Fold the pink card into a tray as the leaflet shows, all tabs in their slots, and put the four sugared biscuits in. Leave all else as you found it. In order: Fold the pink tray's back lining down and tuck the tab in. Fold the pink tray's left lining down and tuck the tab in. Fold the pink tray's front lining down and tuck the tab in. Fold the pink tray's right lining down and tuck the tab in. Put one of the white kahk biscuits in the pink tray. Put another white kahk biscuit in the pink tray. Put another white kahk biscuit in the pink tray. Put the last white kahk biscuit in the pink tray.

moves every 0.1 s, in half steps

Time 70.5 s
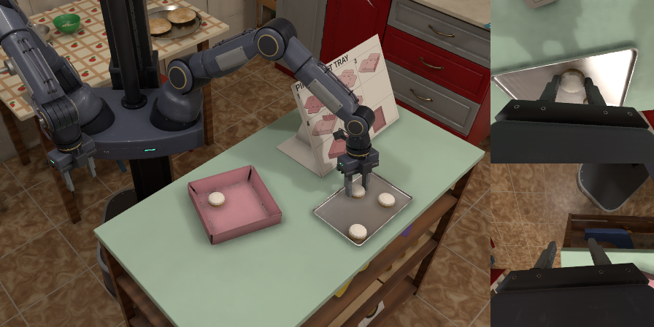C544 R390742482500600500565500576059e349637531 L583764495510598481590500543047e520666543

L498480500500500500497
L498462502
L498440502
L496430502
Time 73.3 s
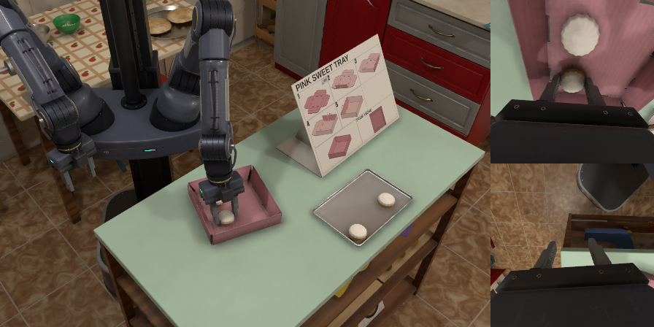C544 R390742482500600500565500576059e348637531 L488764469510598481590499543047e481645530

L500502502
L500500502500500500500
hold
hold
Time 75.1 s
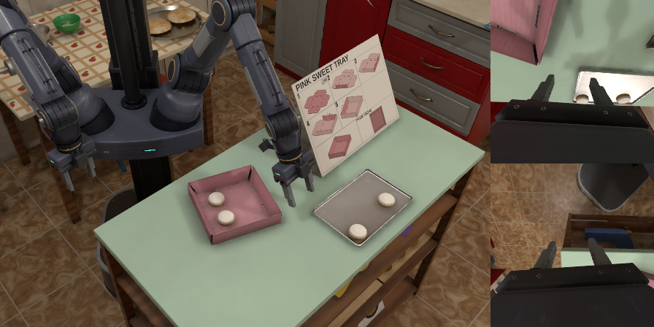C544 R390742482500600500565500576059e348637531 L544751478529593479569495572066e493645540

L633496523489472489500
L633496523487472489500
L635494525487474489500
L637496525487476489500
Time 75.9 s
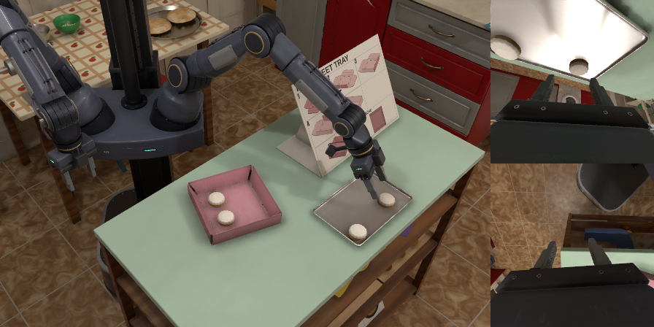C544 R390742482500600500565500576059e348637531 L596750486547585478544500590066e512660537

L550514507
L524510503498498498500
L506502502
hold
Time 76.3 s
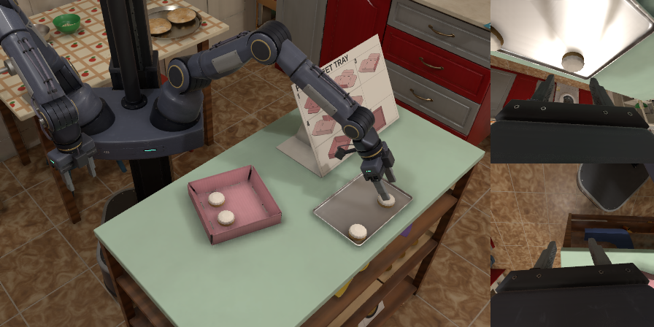C544 R390742482500600500565500576059e348637531 L603753487548585478541500591066e516665537

hold
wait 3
L496496500
hold
hold
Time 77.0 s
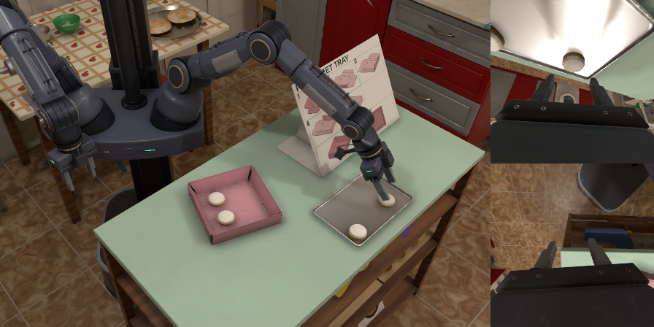C544 R390742482500600500565500576059e348637531 L603752487549585478541500591066e516665537

hold
L500528500500502500500
L502556500
L500560500
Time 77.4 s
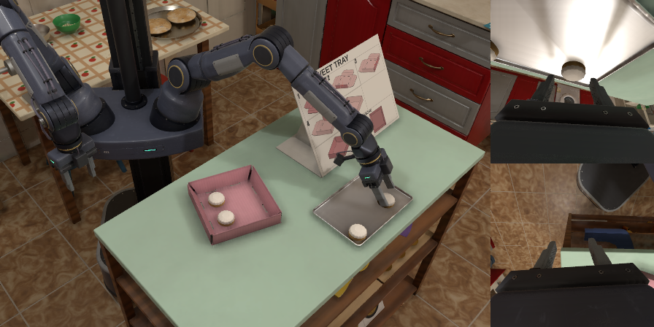C544 R390742482500600500565500576059e348637531 L603760486548585477542500591066e518668536

L500538502500500500500
L498516502
hold
hold
L498496502500500500479
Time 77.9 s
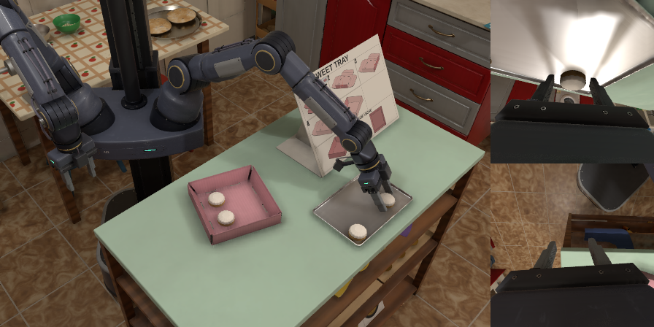C544 R390742482500600500565500576059e348637531 L603764486548585477542500591066e519671534

hold
L498498502
hold
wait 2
L498496502500500500497
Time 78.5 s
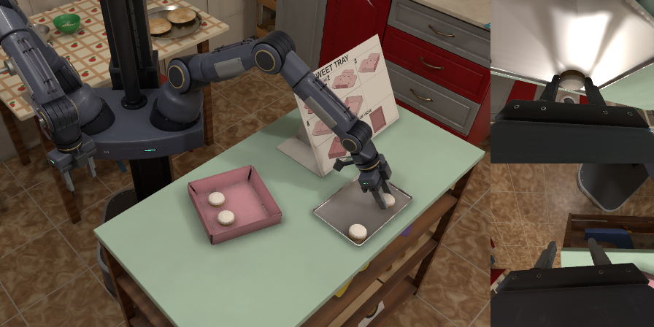C544 R390742482500600500565500576059e348637531 L603764486548585477542500591047e519671534

L498480502
L498460502
L498436500
L498430502
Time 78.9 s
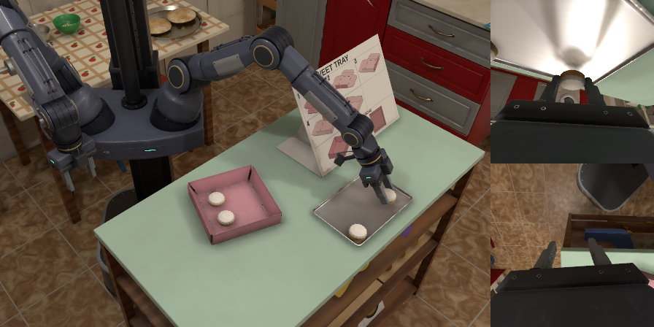C544 R390742482500600500565500576059e348637531 L603759486548585477542500591047e517668536

L498452502
L498478502
L498496500
hold
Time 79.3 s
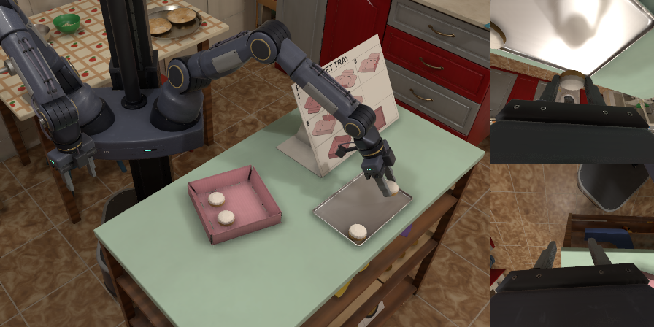C544 R390742482500600500565500576059e348637531 L603751486548585478542500591047e516665537

L494496502
L474486503
L446478505
L414482506
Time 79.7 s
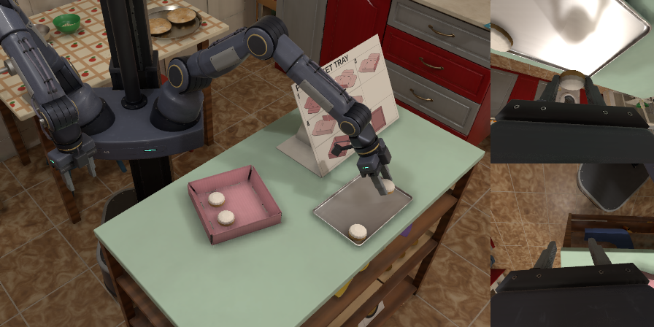C544 R390742482500600500565500576059e348637531 L598749487548585477542500591047e513661538

L390490510
L378496510
L370498509
L368498509
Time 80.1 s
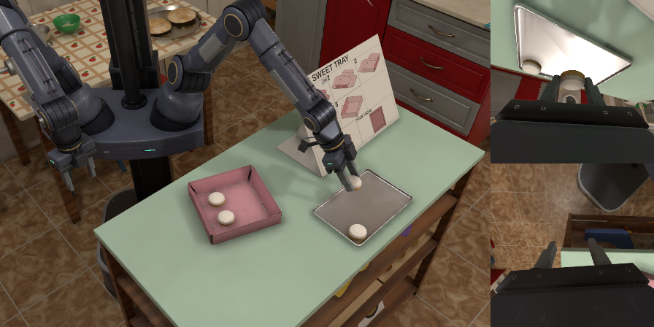C544 R390742482500600500565500576059e348637531 L574748488548585477542500591047e498648539

L366498511
L368498511
L366500509
L368498509
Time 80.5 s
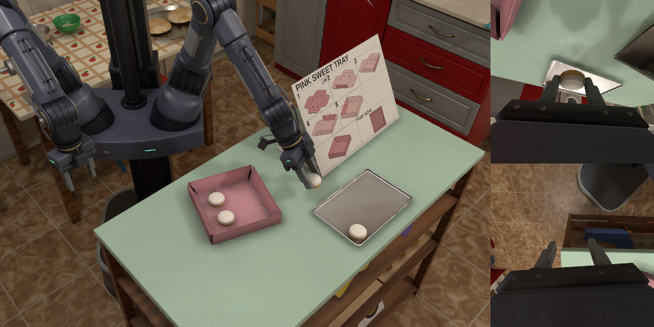C544 R390742482500600500565500576059e349637531 L546748491548585477542501591047e478640538

L370498511
L366498511
L368500509e390492508
L368508509
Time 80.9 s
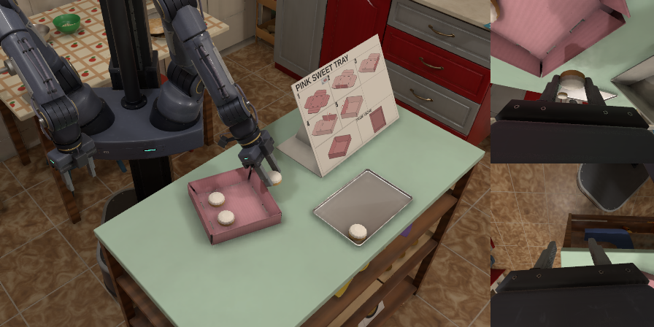C544 R390742482500600500565500576059e349637531 L518748493548585477542501591047e454637539

L382522510
L410546507
L448564505
L478562503
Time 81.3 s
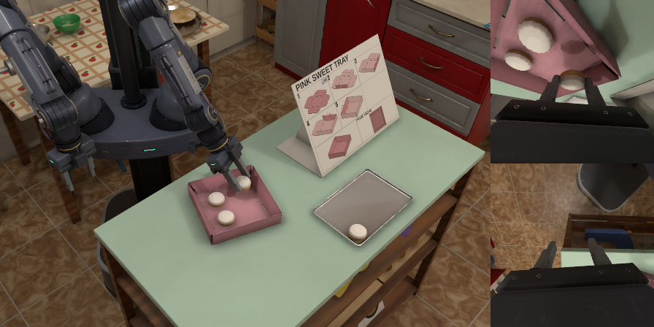C544 R390742482500600500565500576059e349637531 L499757494548585477542500591047e435643534

L494548502
L498528502
L498514502500500502519
hold
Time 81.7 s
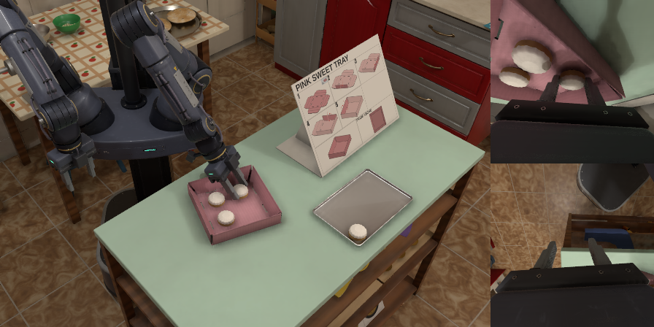C544 R390742482500600500565500576059e349637531 L498764494548585478542500591047e433648527

hold
hold
hold
hold
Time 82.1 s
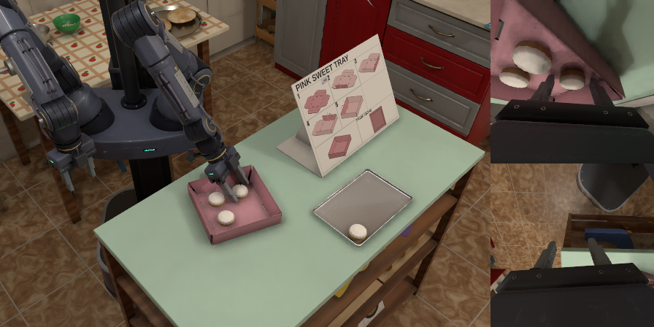C544 R390742482501600500565500576059e349637531 L498764494548585478542500591066e433648527

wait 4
L502500502
hold
L502500502
hold
hold
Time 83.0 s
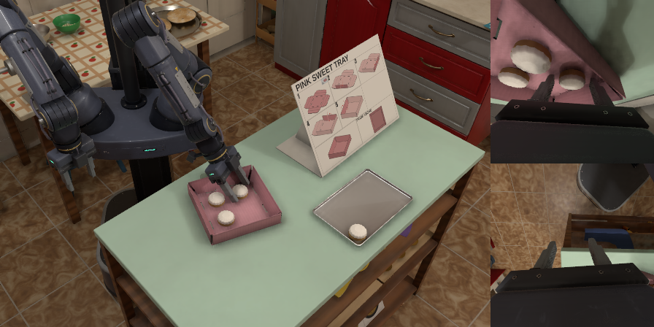C544 R390742482500600500565500576059e349637531 L499764494548585478542500591066e434648526

L502474502
L508448500
L527434489
L555438477502500502500
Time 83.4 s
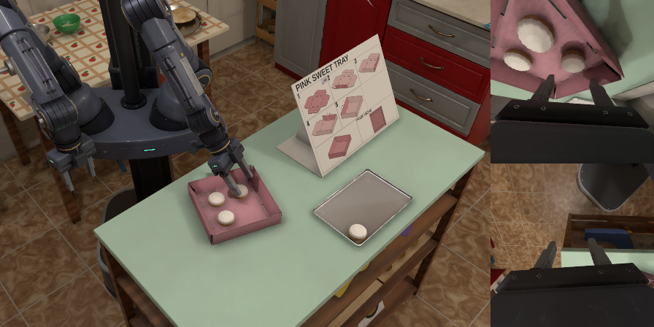C544 R390742483501600500565500576059e349637531 L502754492547585478542500591066e438641535

L584458464502500504500
L604484457502500506500
L614496452502500506500
L612498452502500506500
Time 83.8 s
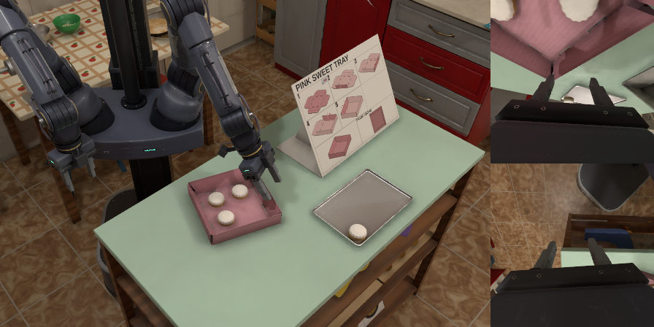C544 R390742482501600500565500576059e349637531 L524750483544588480542500591066e462639534

L612498450502500506500
L610498452502500506500
L610500452502500506500
L612500452502500506500
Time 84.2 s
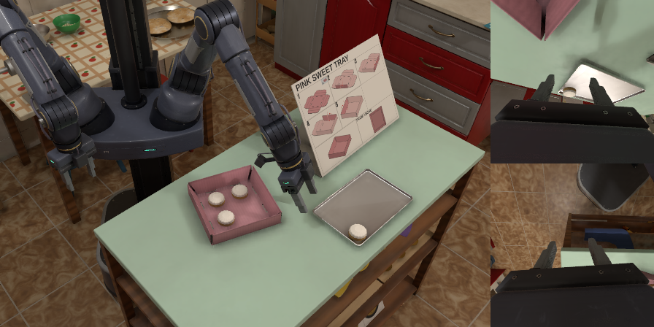C544 R390742482501600500565500576059e348637531 L548750472540590482542499591066e483646529

L610500452502500506500
L608500452500500506500
L598500457500502504500
L584502464500502502500
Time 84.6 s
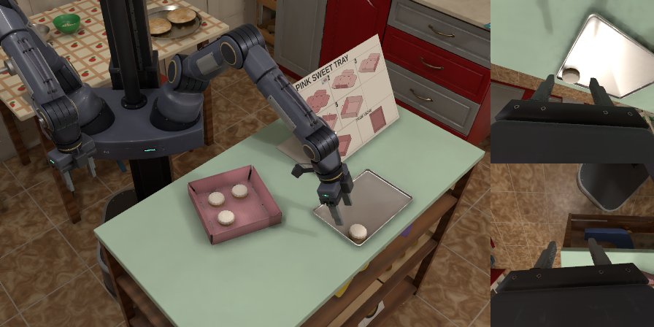C544 R390742482500600500565500576059e348637531 L570751462536592484542500591066e498660523

L565508471
L543512480500500500500
L520506491
L506500498
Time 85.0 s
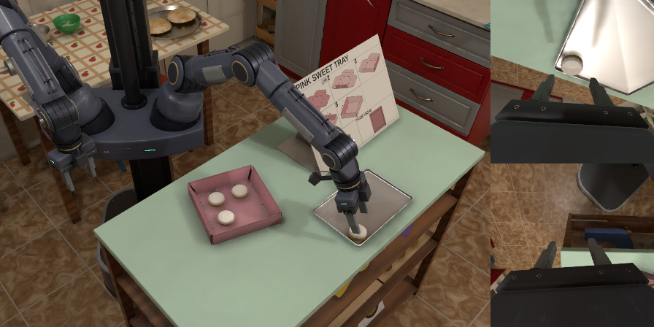C544 R390742482500600500565500576059e348637531 L578753458535592484542499591066e505670519

hold
hold
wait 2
L496496502
L496494502
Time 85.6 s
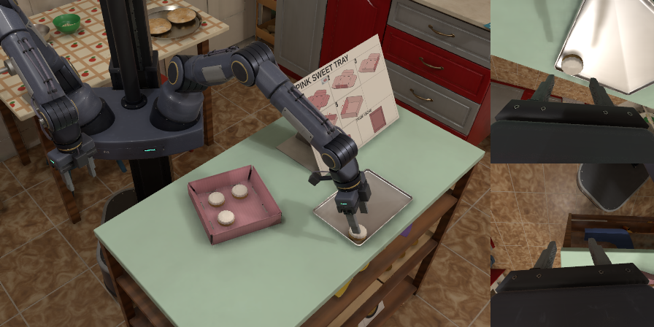C544 R390742482500600500565500576059e349637531 L578753458535592484543500591066e505670519

hold
hold
L498498500
hold
L498512500
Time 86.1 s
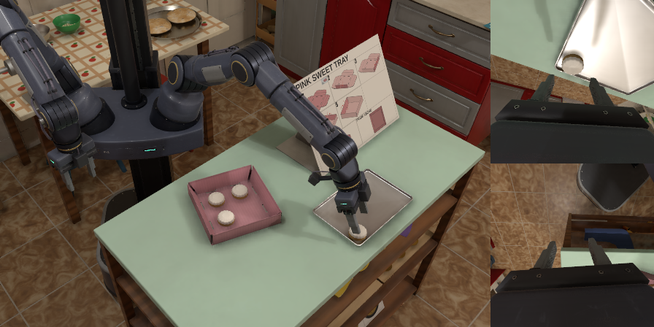C544 R390742482500600500565500576059e349637531 L578753458535592484542500591066e505670519

L498538500
L498552500498498500500
L498544500
L496526502
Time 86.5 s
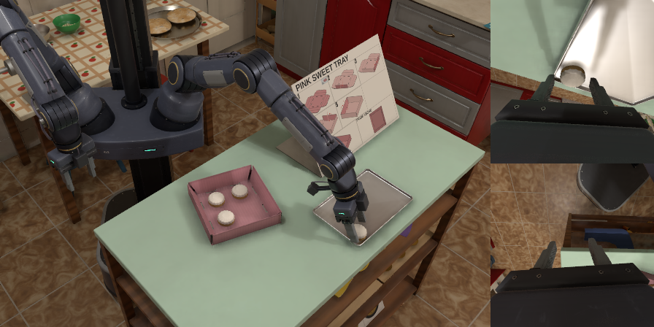C544 R390742482500600500565500576059e349637531 L578762457535592484542500591066e506674517

L496510502
hold
hold
L498500502502502500479
hold
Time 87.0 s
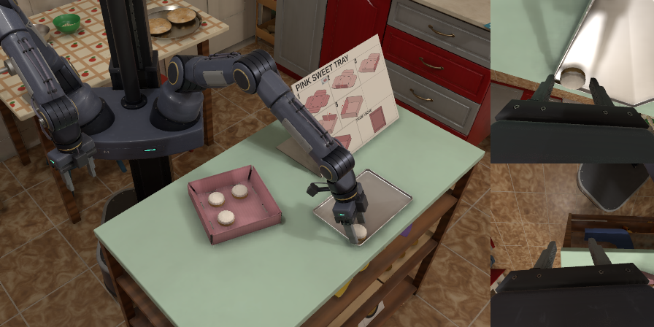C544 R390742482500600500565500576059e349637531 L578763457535592483542500591066e506674517

L498500502500500500500
hold
hold
hold
hold
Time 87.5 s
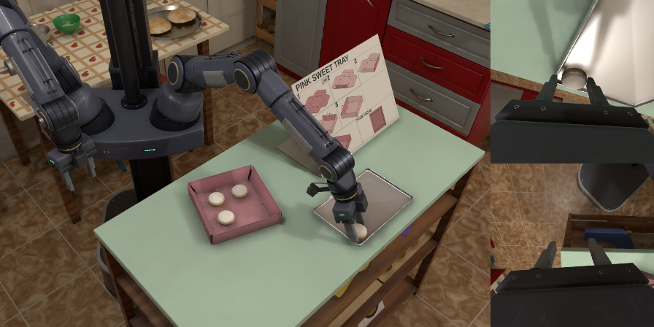C544 R390742482500600500565500576059e349637531 L578763457535592483542501591048e506674517

hold
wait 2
L498490504
L498474504
L500450502
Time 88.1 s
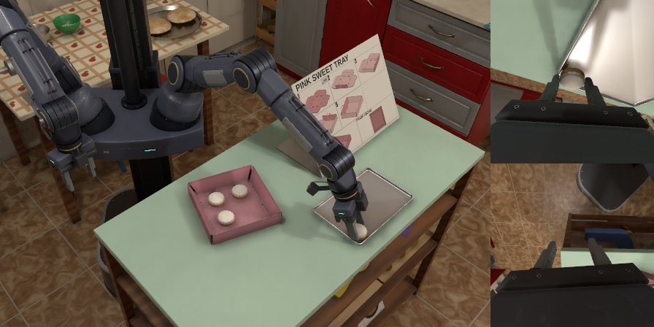C544 R390742482500600500565500576059e349637531 L578762458535592483542501591047e506673518

L498430500
L498434500
L498466502
hold
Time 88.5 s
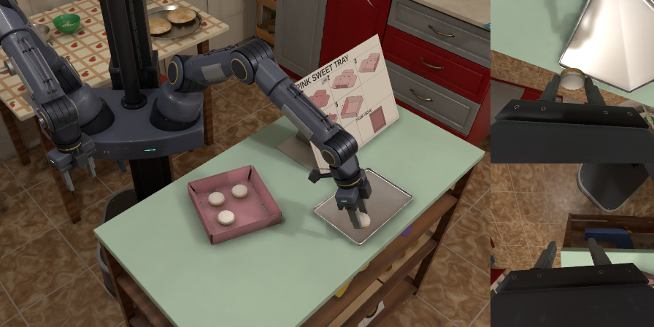C544 R390742483500600500565500576059e349637531 L578750458535592483542501591047e505669520

L498498502
hold
L484492505
L463484512
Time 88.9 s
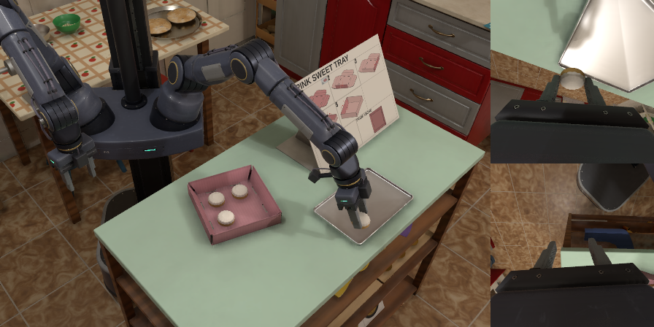C544 R390742482500600500565500576059e349637531 L578750458535592483542500591047e504668520

L433482517
L407486525
L387494530
L379496532
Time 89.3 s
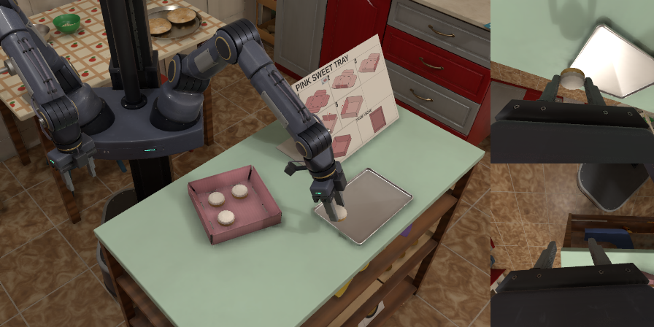C544 R390742482500600500565500576059e349637531 L563748462536592483542501591047e494655525

L377498532
L377498532
L377498532
L375498532
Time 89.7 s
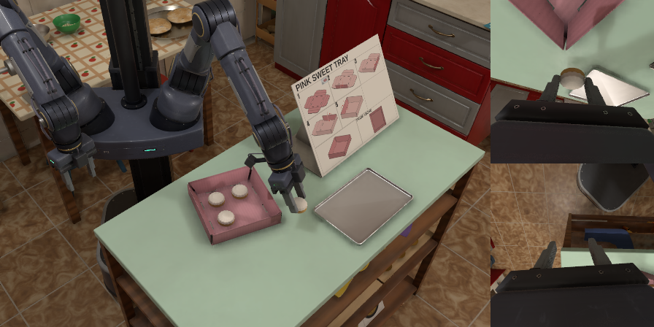C544 R390742482500600500565500576059e349637531 L534747469536592483542501591047e479644531

L375504532
L381514532
L401532527
L435554519
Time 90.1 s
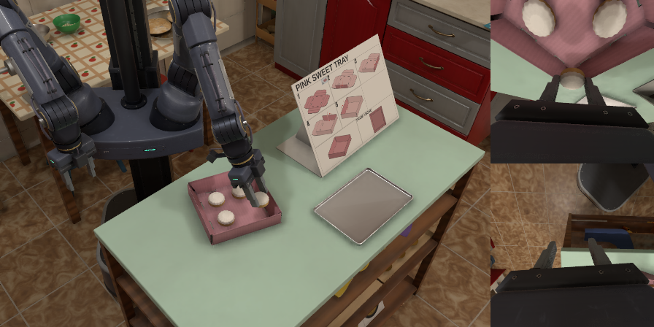C544 R390742483500600500565500576059e349637531 L510751476536592483542501591047e465640534

L467562512
L486554505
L496536502
L498518502
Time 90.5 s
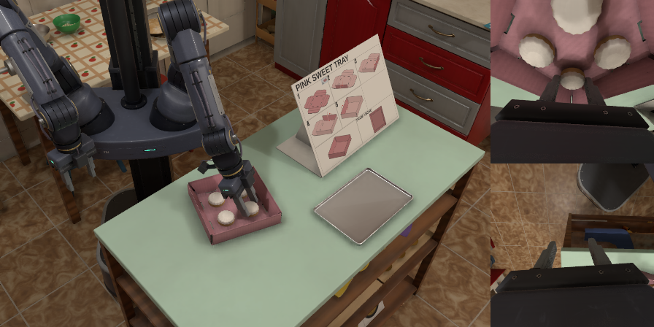C544 R390742482500600500565500576059e349637531 L505762477536592483542500591047e460644526

L500506502500500500519
L500502502
L500500502
hold
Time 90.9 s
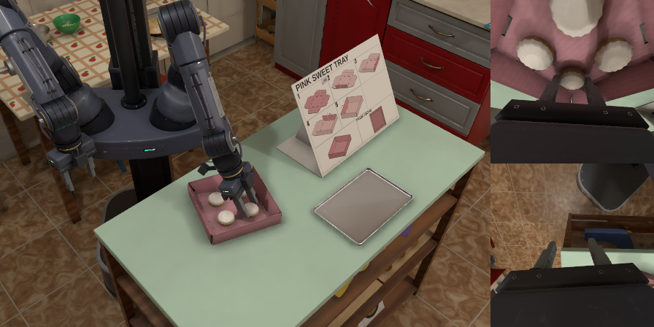C544 R390742482500600500565500576059e349637531 L505763477536592483542500591049e460645525

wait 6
L500500502
hold
hold
L500498502
hold
L500494502
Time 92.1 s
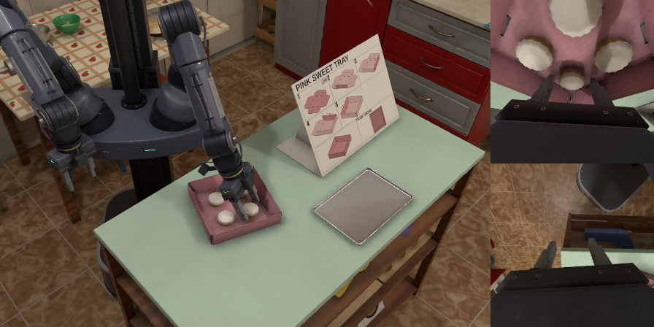C544 R390742482500600500565500576059e349637531 L505763477536592483542500591066e460645525

L502474500e517486521
L506452498502502502500e528476541
L526438491506506508500e554478547
L545434478509510514500
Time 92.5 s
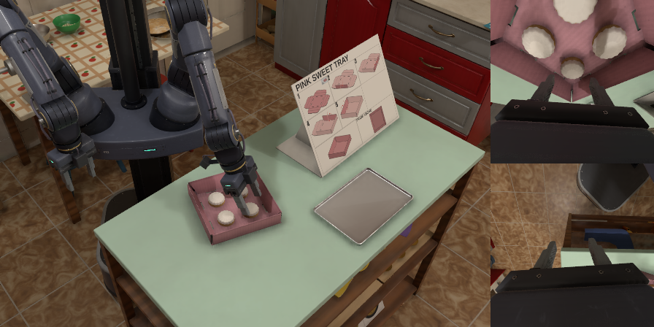C544 R390742483501600500565500576059e349637531 L507755476533593485544499590066e467641531

L570446466513514519500
L584464460517518525500
L592474455517520527500
L592476455515520527500
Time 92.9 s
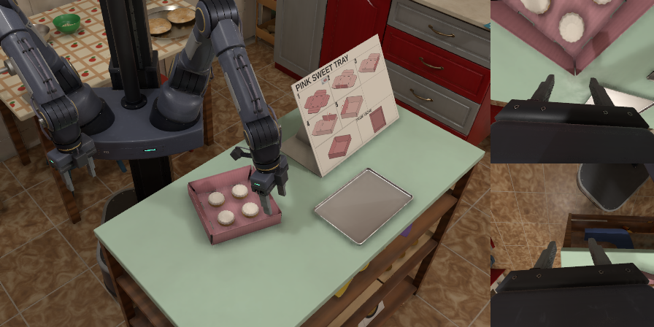C544 R390742482501600500565500576059e348637531 L522747469519598492553497585066e485646531

L582478460511518523500
L574480464509514518500
L559484471507510512500
L543488480502506508500
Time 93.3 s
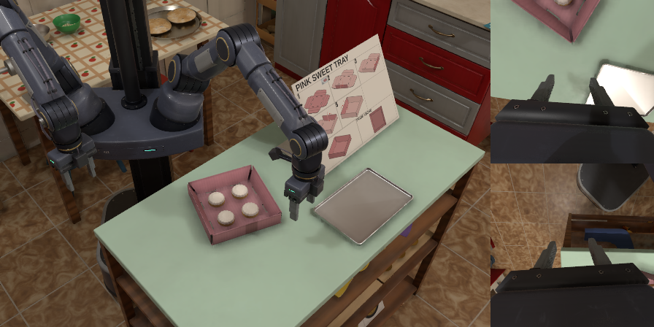C544 R390742482500600500565500576059e348637531 L538743460502600499563499578066e497660522

L523490489
L508494498
hold
hold
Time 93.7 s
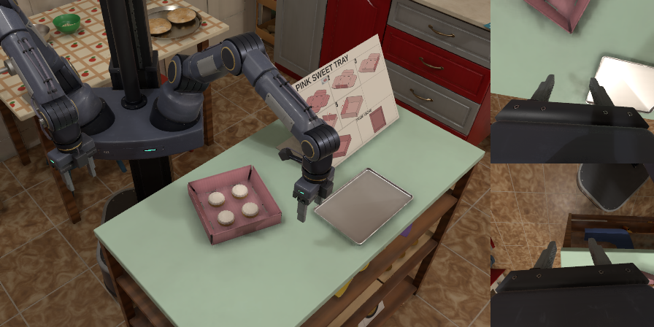C544 R390742483500600500565500576059e348637531 L543742458500600500564501577066e499663520

hold
hold
hold
hold
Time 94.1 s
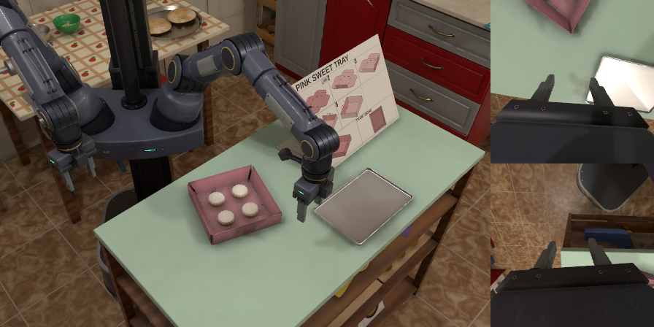C544 R390742482500600500565500576059e348637531 L543742458500600499564500577066e499663520

hold
hold
hold
hold
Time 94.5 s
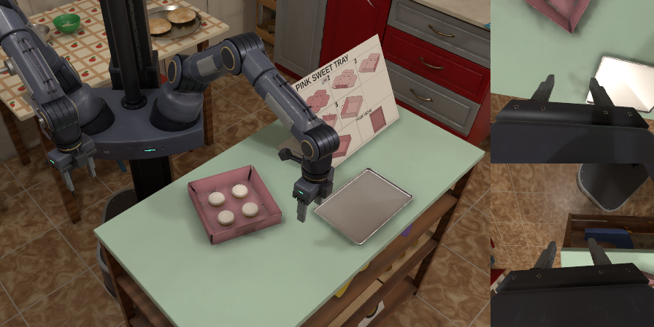C544 R390742482500600500565500576059e348637531 L543742458500600499564500577066e499663520

done
